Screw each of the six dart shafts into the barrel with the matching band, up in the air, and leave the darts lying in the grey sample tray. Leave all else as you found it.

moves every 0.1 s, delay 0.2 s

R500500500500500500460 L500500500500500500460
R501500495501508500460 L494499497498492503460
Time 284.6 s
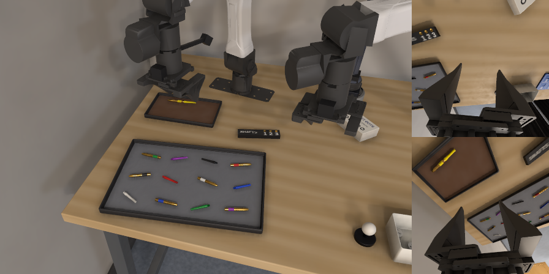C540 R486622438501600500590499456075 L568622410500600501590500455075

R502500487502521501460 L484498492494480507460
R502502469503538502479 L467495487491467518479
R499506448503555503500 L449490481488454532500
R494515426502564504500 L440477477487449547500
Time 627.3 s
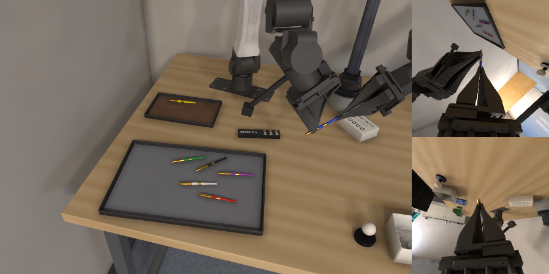C540 R560617396560578482484534592006 L570605404407524471537548421003

L500504505400552484500
L500504504401551485500
L500505504402549486500
L500505504403548487500
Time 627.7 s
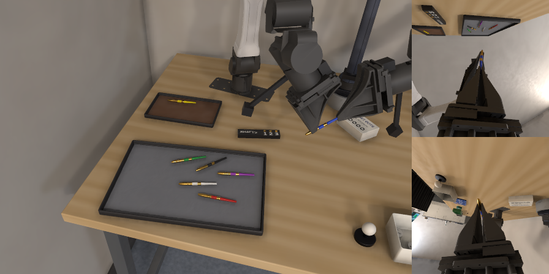C540 R560617396560578482484534592006 L570606405403523491503471404003

L501505502403546487500
L502504500406542487500
L502504499423533489500
L502503498444523491500
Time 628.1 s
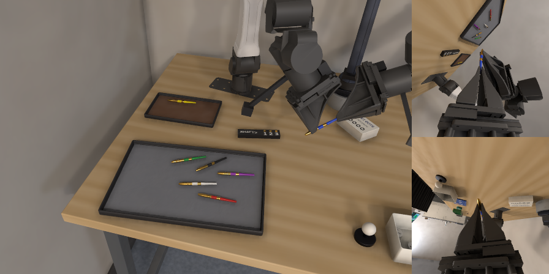C540 R560617396560578482484534592006 L570606404405532505469415458003

hold
hold
L499499501511497501513
L497496503538487505500
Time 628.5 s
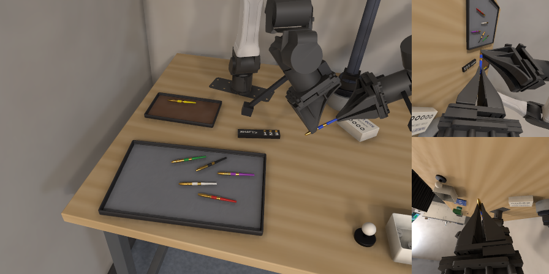C540 R560617396560578482484534592006 L570607404409542505459411519003

L497495504562477508500
L496493504579469511500
L495489504588463514500
L495488504594460516500
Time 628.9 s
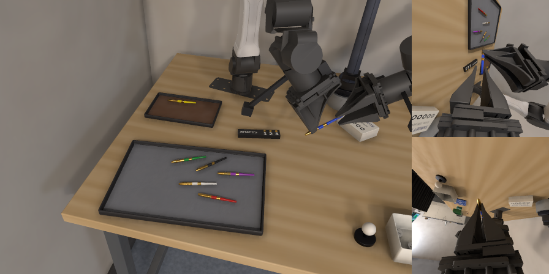C540 R560617396560578482483534592006 L570608404410542506458410509016

L494487504597457517500
L495486502598455518500
L495487501599453520500
L496488499599452521500
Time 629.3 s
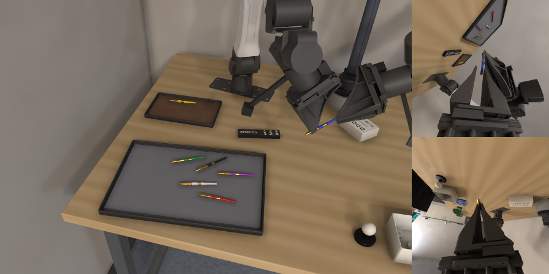C540 R560617396560578482484534592006 L570607404405531503474425439016

L497491497599450521500
L498495496599449521500
L499498495599449521500
L499498493598449523500
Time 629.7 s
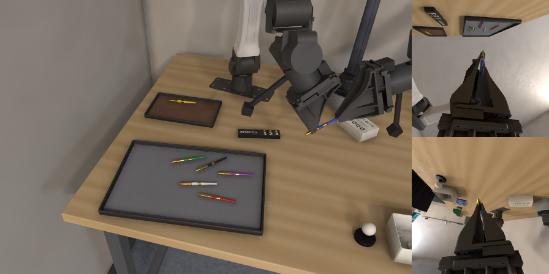C540 R560617396560578482483534592006 L570606405404522486512490401016

L500500492597450523500
L501502492596451523500
L502504492595453523500
L502505492592456522500
